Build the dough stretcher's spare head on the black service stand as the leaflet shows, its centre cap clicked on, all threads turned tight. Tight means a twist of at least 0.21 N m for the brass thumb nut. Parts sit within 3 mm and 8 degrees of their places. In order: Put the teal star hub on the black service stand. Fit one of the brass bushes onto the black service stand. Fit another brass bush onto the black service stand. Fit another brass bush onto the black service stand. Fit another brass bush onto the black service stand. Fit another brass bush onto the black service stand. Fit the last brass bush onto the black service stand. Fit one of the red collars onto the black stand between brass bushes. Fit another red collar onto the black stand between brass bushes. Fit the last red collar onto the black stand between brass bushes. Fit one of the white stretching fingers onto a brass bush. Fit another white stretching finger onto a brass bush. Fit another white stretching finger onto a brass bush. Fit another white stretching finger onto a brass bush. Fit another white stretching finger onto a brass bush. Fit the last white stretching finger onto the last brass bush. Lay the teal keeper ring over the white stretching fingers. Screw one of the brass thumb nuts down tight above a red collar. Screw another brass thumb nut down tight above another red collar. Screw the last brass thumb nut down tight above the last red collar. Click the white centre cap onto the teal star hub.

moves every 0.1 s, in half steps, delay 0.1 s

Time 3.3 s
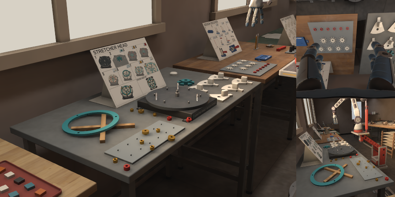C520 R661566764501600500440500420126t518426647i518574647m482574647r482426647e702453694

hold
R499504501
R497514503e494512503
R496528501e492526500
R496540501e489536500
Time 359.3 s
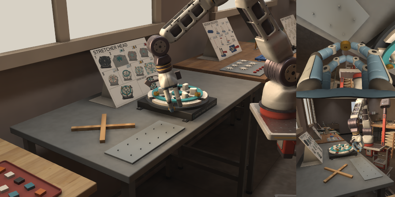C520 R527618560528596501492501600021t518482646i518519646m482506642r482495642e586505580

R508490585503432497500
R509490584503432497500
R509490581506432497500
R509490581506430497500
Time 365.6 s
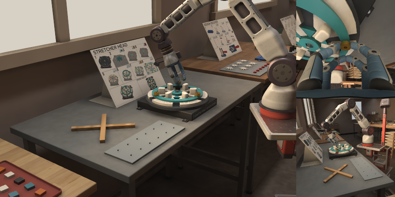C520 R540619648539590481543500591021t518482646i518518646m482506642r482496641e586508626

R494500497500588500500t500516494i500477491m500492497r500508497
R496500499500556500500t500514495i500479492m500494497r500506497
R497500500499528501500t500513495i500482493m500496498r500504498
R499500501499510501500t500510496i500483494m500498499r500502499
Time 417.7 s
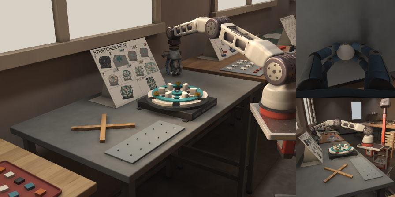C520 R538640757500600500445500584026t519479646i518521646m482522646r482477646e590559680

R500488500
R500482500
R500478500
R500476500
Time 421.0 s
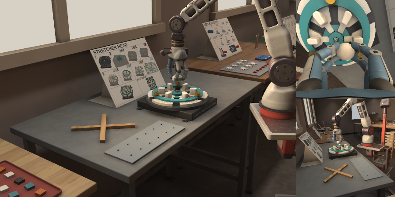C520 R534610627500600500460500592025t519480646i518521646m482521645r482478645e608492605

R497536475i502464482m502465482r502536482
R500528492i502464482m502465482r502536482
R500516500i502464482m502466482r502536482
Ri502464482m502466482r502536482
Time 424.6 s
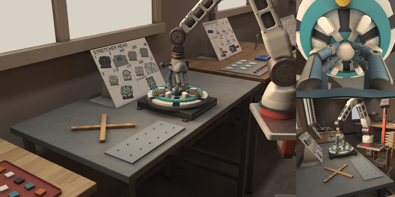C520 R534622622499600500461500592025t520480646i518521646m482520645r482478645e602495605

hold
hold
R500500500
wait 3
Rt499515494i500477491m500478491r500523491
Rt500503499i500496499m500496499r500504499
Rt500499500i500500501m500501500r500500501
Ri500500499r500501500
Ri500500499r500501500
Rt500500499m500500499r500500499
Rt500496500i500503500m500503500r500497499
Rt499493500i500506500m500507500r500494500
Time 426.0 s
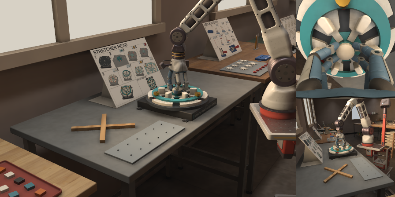C520 R534622622499600500462500592033t520476646i518524646m482524645r482474646e603495605

Rt498492501i500507501m500508501r500493501
Rt499496501i500504501m500505501r500496501
R500492500m500501501r500500501
R500476500
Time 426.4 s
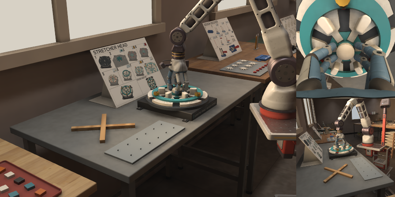C520 R534622622499600500462500592045t519469647i518530647m482530646r482469646e603495605

R501456501
R504434501
R513422496t500498500i500502500m500503500r500497500
R526416492t500494500i500506500m500507500r500494500
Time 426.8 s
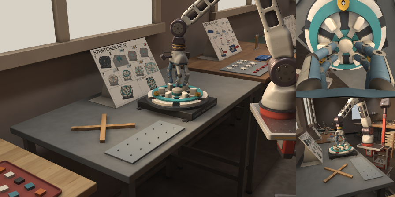C520 R534611622499600500462499592045t519470647i518530647m482530647r482470647e609492604

R541422488t500491500i500509500m500510500r500491500
R558432485t500490500i500511500m500511500r500490500
R568446481m500507500
R572458479
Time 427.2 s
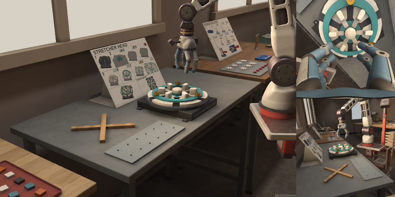C520 R547593619499600500462499592067t519459647i518541647m482541647r482459647e630487598

R568470481
R560478484r500499500
R547484488
R534490492
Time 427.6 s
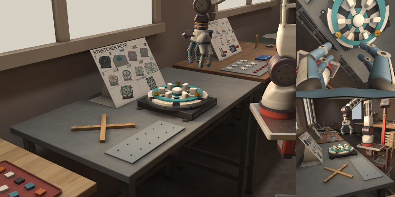C520 R560587616499600500462499592070t519458647i518543647m482542647r482458647e645486595

R523494495
hold
hold
R500500500500498500500
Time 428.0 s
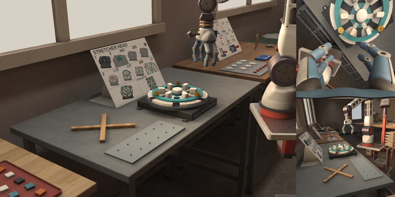C520 R563587615499600500462499592070t519458647i518543647m482542647r482458647e648486594

hold
hold
hold
hold
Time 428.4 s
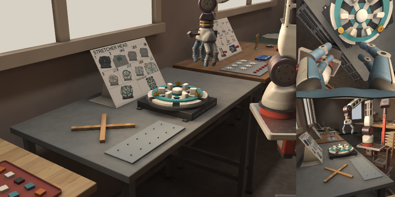C520 R563587615499600500461499592070t519458647i518543647m482542647r482458647e648486594

hold
hold
hold
hold
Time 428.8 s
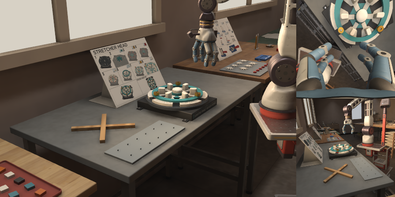C520 R563587615499600500461499592070t519458647i518543647m482542647r482458647e648486594

hold
hold
hold
hold
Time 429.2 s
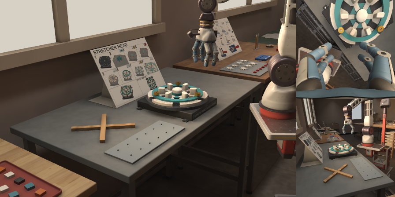C520 R563587615499600500461499592070t519458647i518543647m482542647r482458647e648486594

done
